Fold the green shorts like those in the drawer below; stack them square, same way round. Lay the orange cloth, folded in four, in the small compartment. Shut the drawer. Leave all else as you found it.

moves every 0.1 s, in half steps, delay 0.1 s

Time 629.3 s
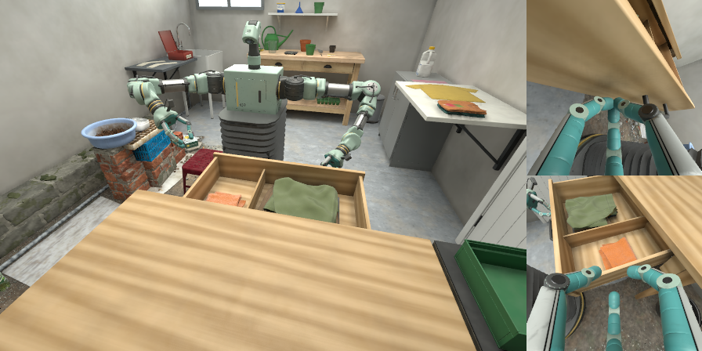C534 R422604462564564458426538445044t500470647i526515647m474515647e350576548 L563652473433545441459411478000t500506647i507495647m493495646e629581556

L499498494
L496498493
L496496491
L495496489500498502500
L496498484
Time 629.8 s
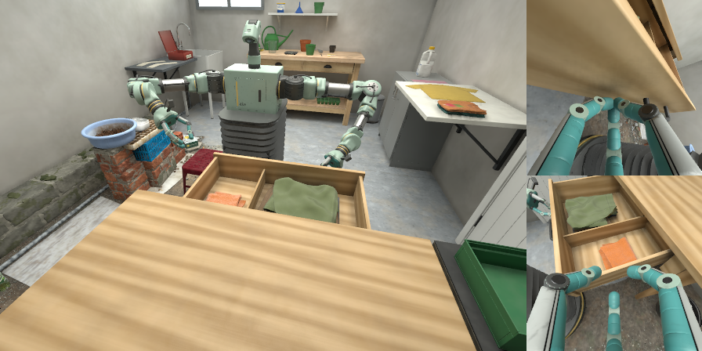C534 R422604462564564458426538445044t500470647i526515647m474515647e350576548 L563652471434545440460411478000t500506647i507495647m493495646e629581554

L496498482502498501500
L495498481502498501500
L493498479502498501500
L494498475500496502500t500492496i489507494m511507494
L494500464500496502500t500484489i478514483m522514483
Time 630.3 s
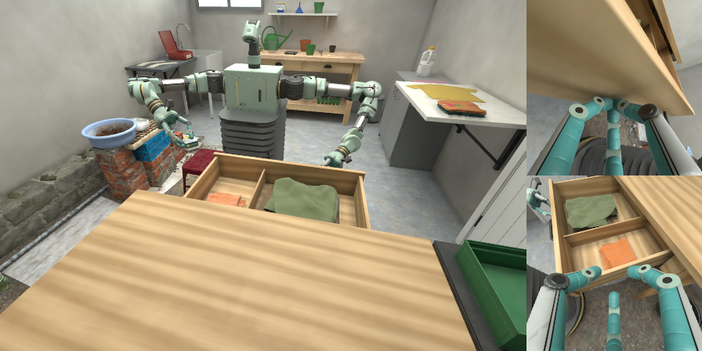C534 R422604462564564458426538445044t500470647i526515647m474515647e350576548 L562652469434545440462411476000t500504645i506493646m493494647e629582551

L492502457500496502500t500476483i470520472m531520472
L491502453502496502500
L491502453502494501500
L491502453502494501500
L490500449503494503500i470521473
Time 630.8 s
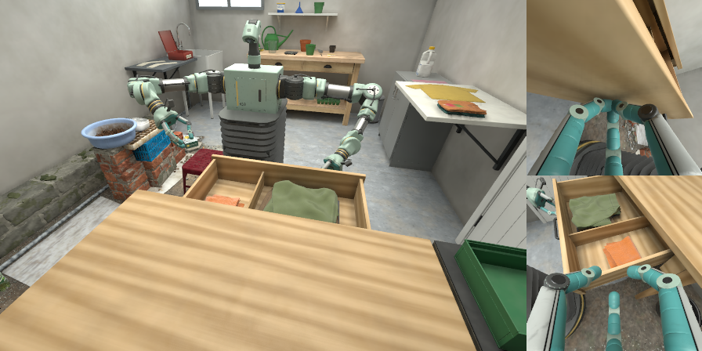C534 R422604462564564458426538445044t500470647i526515647m474515647e350576547 L560652462434544439464411473000t500502644i505493646m494494646e628583545

L490500449
L490500447503496503500
L489500445503494503500
L489500443503494503500e486506450
L488500441503494503500e483508453
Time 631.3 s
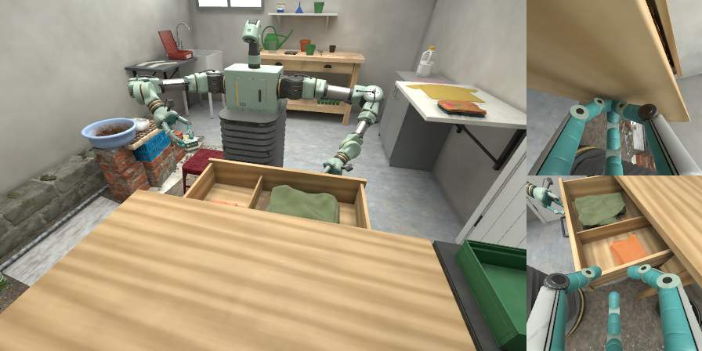C534 R422604462564564458426538445044t500470647i526515647m474515647e350576547 L558653453435544438468410470000t500502644i504493646m494494646e626584536

L488500441503494503500e483510453
L488500439503494503500e480508451
L488500439501494504500e479510452
L488500439501494504500
L488502439503494503500
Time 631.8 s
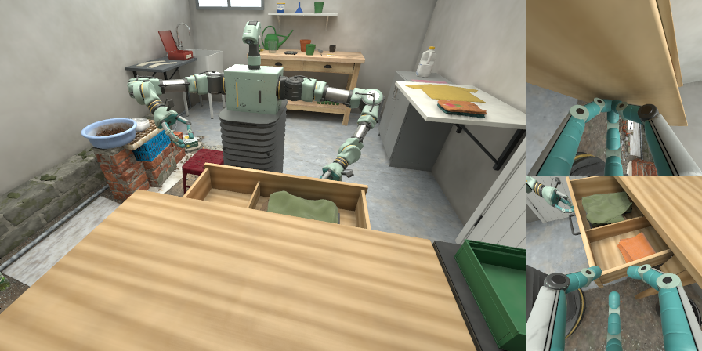C534 R422604462564564458426538445044t500470647i526515647m474515647e350577547 L556653443436543436472410467000t500502644i504493646m494494646e623585528

L488502439503494503500
L487502435503494505500
L487502435503492505500
L487502433503492505500
L487502433503492503500
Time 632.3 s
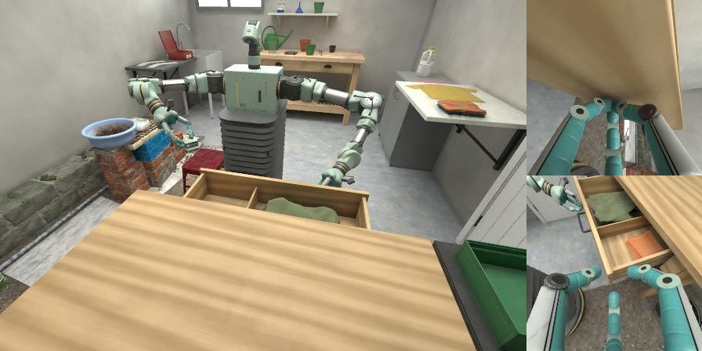C534 R422604462564564458426538445044t500470647i526515647m474515647e350577547 L553653432437543435477410463000t500502644i504493646m494494646e619587520

L487502435503492503500
L487502435503490503500
L487502435503490505500
L488502437501488506500t500478485m531520472
L488502439501490506500
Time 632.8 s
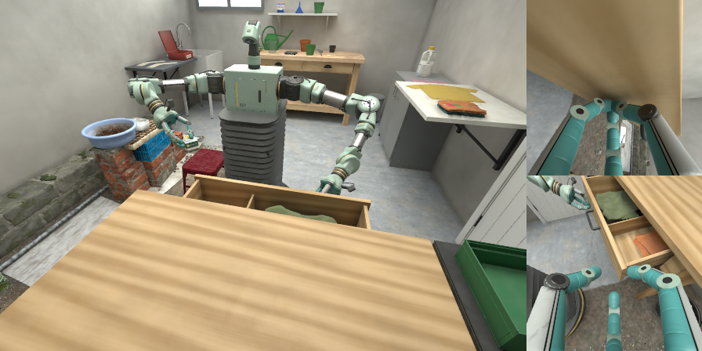C534 R422604462564564458426538445044t500470647i526515647m474515647e350577547 L550653421439542433482410460000t500501644i504493646m494494646e614589512

L488502439501488506500
L488502441503490505500
L488502439503488505500
L488502441501490504500
L488502441501488504500
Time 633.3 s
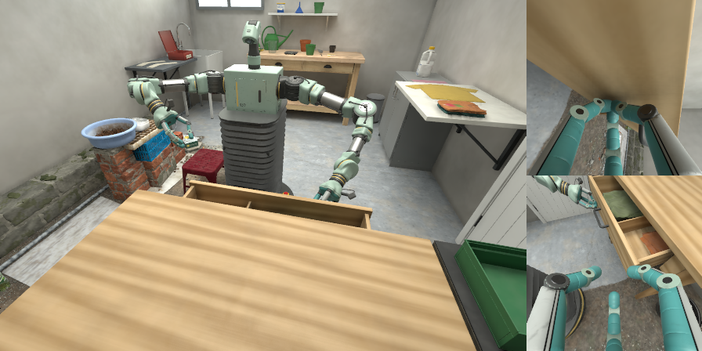C534 R422604462564564458426538445044t500470647i526515647m474515647e350577547 L548654411443541429489410457000t500501644i504493646m494494646e609592506

L488502441501490504500
L489502445503490505500
L490502447501490504500
L490502449501490504500
L490502449501490504500
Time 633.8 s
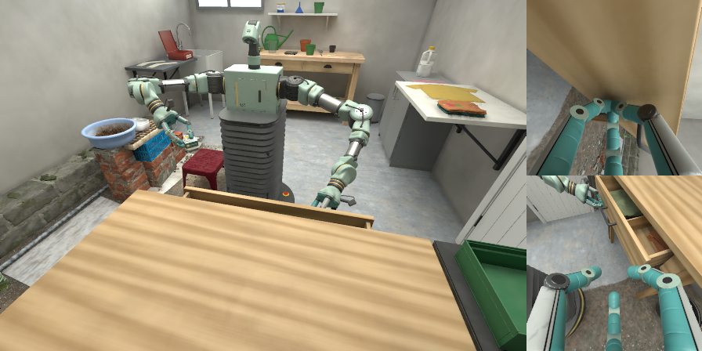C534 R422604462564564458426538445044t500470647i526515647m474515647e350577547 L546654402446540426495411455000t500501644i504493646m494494646e603595500

L493502450501492504500
L493502452501492504500
L494502456501492504500
L492502459501492504500
L492502459501492504500
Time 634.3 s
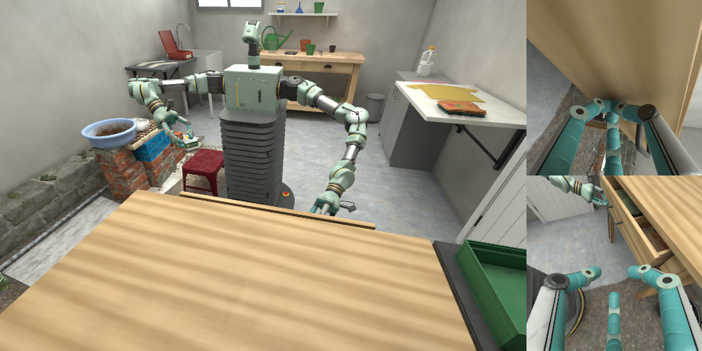C534 R422604462564564458426538445044t500470647i526515647m474515647e350577548 L544654394448539424500411454000t500501644i504492646m494494646e598596495

L493502461500492502500
L494502464500494502500
L496502466500494502500
L497502468500494502500
L495500468500494502500
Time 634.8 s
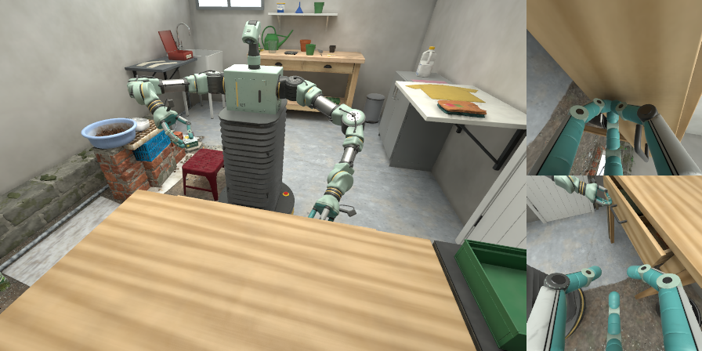C534 R422604462564564458426538445044t500470647i526515647m474515647e350577548 L543654389451539422503412453000t500501644i504492646m494494646e594597492

L498500472
L498502476500496502500
L499502478
L499502480
hold
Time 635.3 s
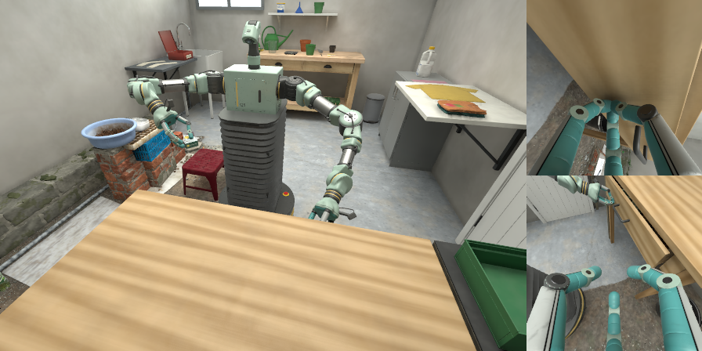C534 R422604462564564458426538445044t500470647i526515647m474515647e350577548 L542654385452539422505412453000t500501644i504492646m494494646e591596489

L499500488500498500500
hold
hold
hold
L499500488
L501500485
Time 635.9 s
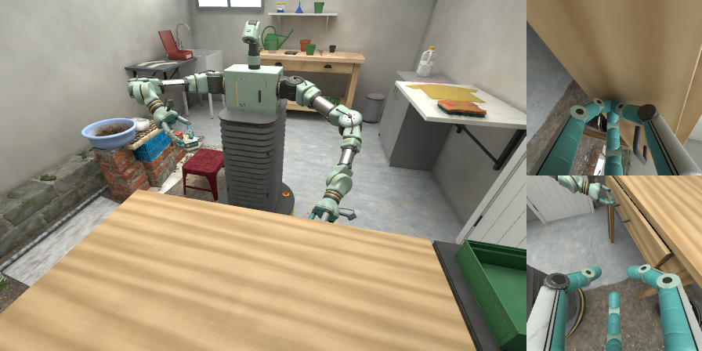C534 R422604462564564458426538445044t500470647i526515647m474515647e350577548 L542654385452539422505412452000t500501644i504492646m494494646e590596489

L500500482e475494481
L499500478e470492478
L497500476e468494477
L497500476e468496479
L497500476
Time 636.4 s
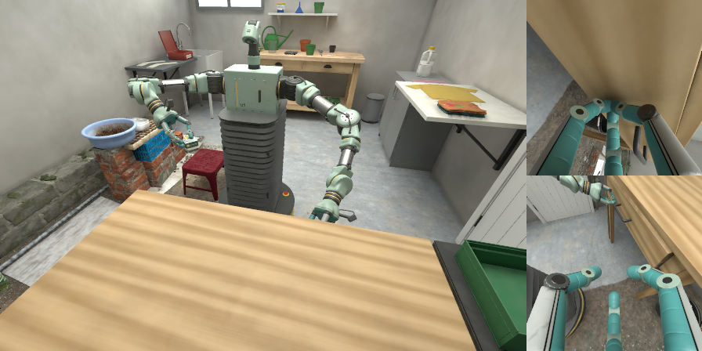C534 R421604462564564458426538445044t500470647i526515647m474515647e350577548 L542654383452539422505412452000t500501644i504492646m494494646e587595487

L497500476
L496500474
L496500474
L497500476
L497500476
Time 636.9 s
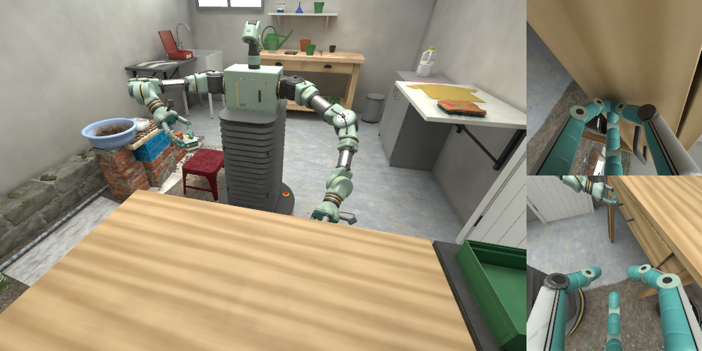C534 R422604462564564458426538445044t500470647i526515647m474515647e350577548 L541654380452539422506412452000t500501644i504492646m494494646e583594484

L497500476
L497500476
L497500478
L497500480
L497500480
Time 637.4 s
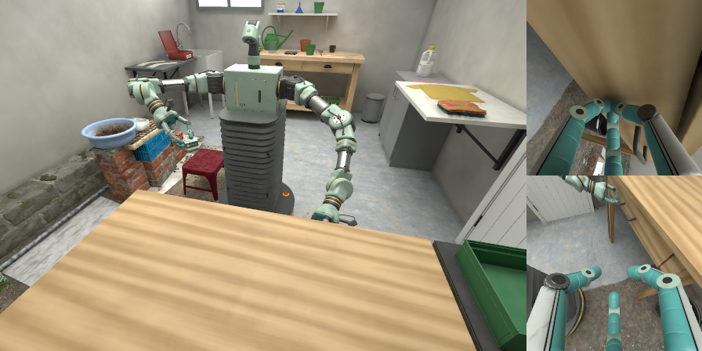C534 R422604462564564458426538445044t500470647i526515647m474515647e350576548 L540654377452539422505412452000t500501644i504492646m494494646e579594482

L498500482
L498500482
L498500482
L498500482
L498500484
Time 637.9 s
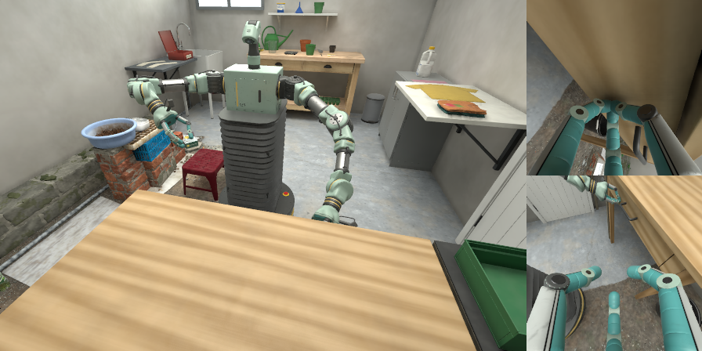C534 R422604462564564458426538445044t500470647i526515647m474515647e350576548 L540654375452539422505412452000t500501644i504492646m494493646e576594480

L498500484
L498502482
L498502482
L502502500
hold
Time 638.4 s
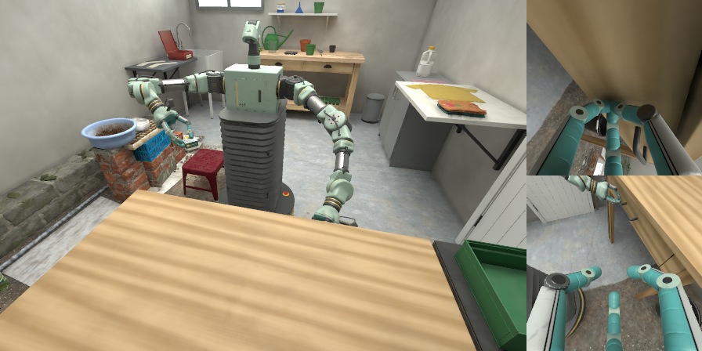C534 R422604462564564458426538445044t500470647i526515647m474515647e350577547 L540654375452540422505412452000t500500643i504492646m494493647e575594480

hold
hold
hold
hold
L500498498
L500498500
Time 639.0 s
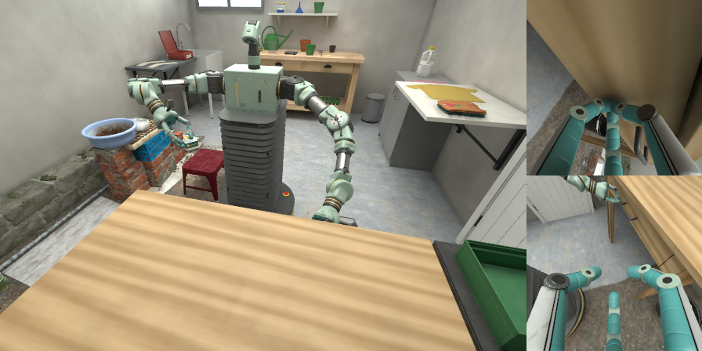C534 R422604462564564458426538445044t500470647i526515647m474515647e350576548 L540655375452539422505412453000t500501644i504492646m494493647e577594481

L501498506
L505498511
L506498517
L507496523
L507496529t500477484
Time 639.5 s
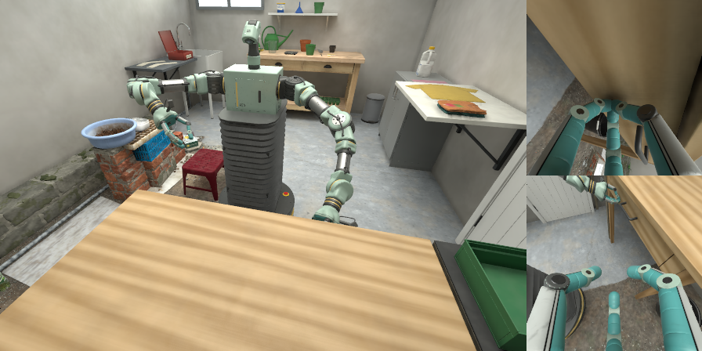C534 R422604462564564458426538445044t500470647i526515647m474515647e350576548 L541655376452539421506412453000t500502645i504493646m494494646e581594483

L508494533
L508496535
L511496537t500477484
L511494540500502498500t500486489i479516481m523515481
L512492544500504498500t500498497i493507494m509507494
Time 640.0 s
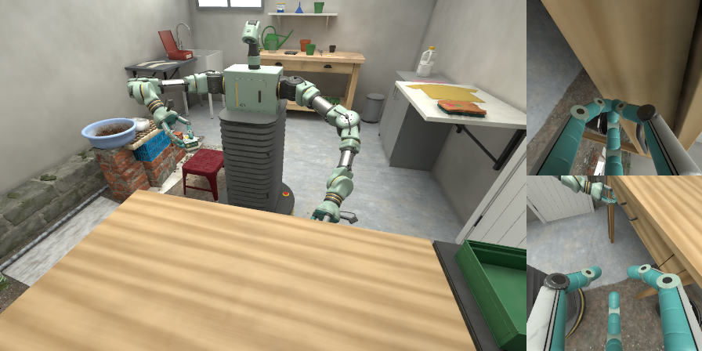C534 R422604462564564458426538445044t500470647i526515647m474515647e350576548 L543654383452539421506412453000t500502645i504493646m494494646e590596489

L511490547501506496500t500516501i511497500m491496500
L511488547501506496500t500509502i506498501m495497501
L511486547501506496500t500515501i512494501m489493501
L511484547501506496500t500506501i506497501m494497501
L511482549501506496500t500510500i510495500m491495500
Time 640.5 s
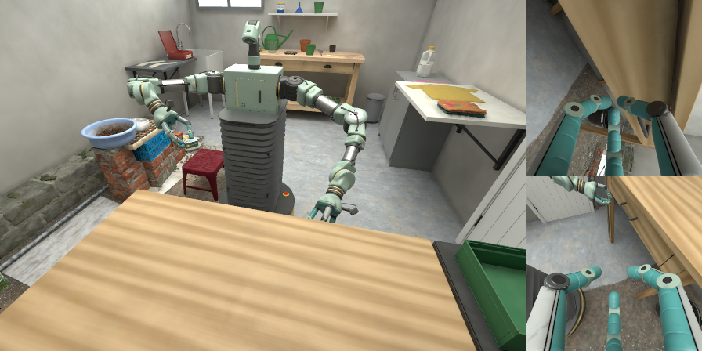C534 R422604462564564458426538445044t500470647i526515647m474515647e350576548 L546653392451541423501412452017t500517646i513491647m486491647e599594496

L511480549501508496500t500504500i504498500m496498500
L511478549501508496500t500508500i507496500m493496500
L510478545501508496500t500504500i504498500m496498500
L510476543501506496500t500506500i506497500m494497500
L509476541501506496500t500503500i504499500m497499500
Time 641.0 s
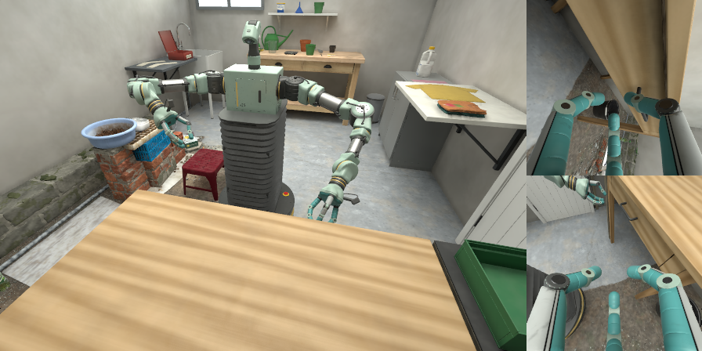C534 R422604462564564458426538445044t500470647i526515647m474515647e350576548 L548649402448543426496413452036t500526647i522486647m478487647e606589502

L508476541501506496500t500505500i505498500m495497500
L507476537501506496500m497498500
L506476534t500506500i505497500m494497500
L505478530500504498500t500503500i503498500m497498500
L506480527500504498500t500506500i505497500m495497500
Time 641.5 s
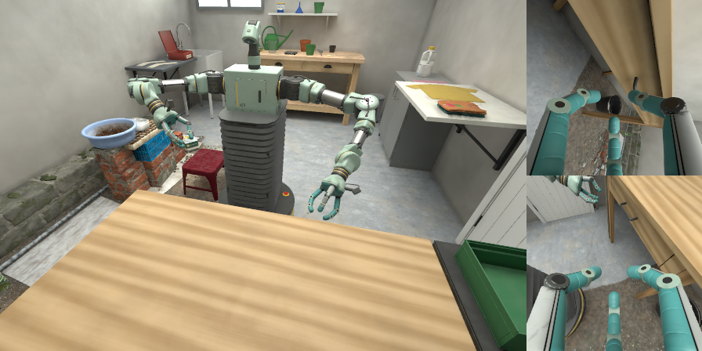C534 R422604462564564458426538445044t500470647i526515647m474515647e350576548 L550644409447545428491413451050t500533647i528484647m472483647e611583507

L506484525501504498500t500503500
L503484520501504498500t500506500i505497500m494497500
L502486516t500503500m497498500
L501488512500502498500t500506500i505497500m495497500
hold
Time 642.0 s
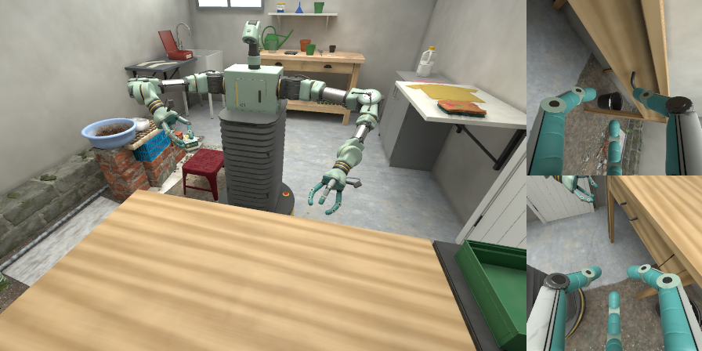C534 R422604462564564458426538445044t500470647i526515647m474515647e350576548 L551641414446547430489413451063t500540647i534480647m466480647e613579509

L501494506
hold
hold
hold
hold
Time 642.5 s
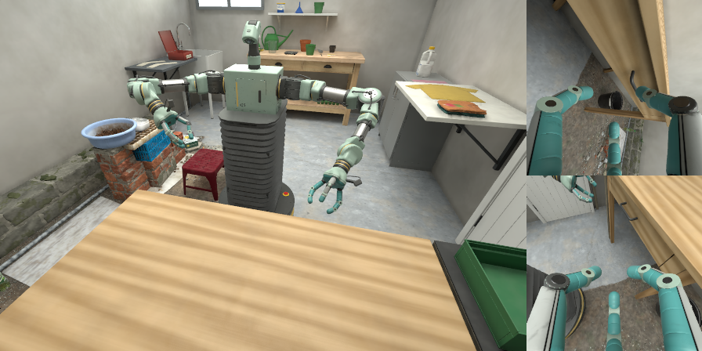C534 R422604462564564458426538445044t500470647i526515647m474515647e350576548 L552641414446547430488413451070t500543647i537479647m463478647e613579510

hold
hold
hold
hold
hold
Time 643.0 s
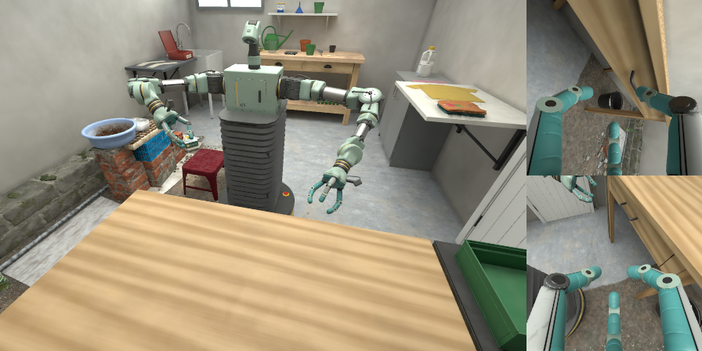C534 R422604462564564458426538445044t500470647i526515647m474515647e350576548 L552641414446547430488413451070t500543647i537478647m463478647e613579510

done
